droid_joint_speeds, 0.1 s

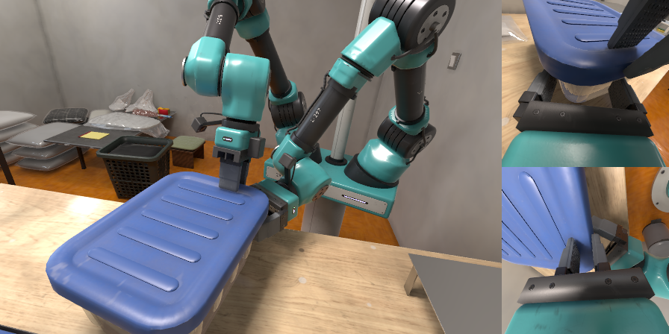R joints -14 36 91 151 -46 112, 643 -54 144, 25 4 -97, -96 -14 -25, 23. L joints -26 49 120 10 -68 159, 655 -16 83, 94 -33 -10, -33 -94 0, 87. Camera 1016 198 405, -77 -44 -45, -52 85 5

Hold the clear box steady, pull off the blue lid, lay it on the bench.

[-0.01, -0.02, -0.04, 0.14, -0.22, -0.11, 1.00, 0.00, 0.02, 0.01, -0.01, -0.03, 0.01, 0.07]
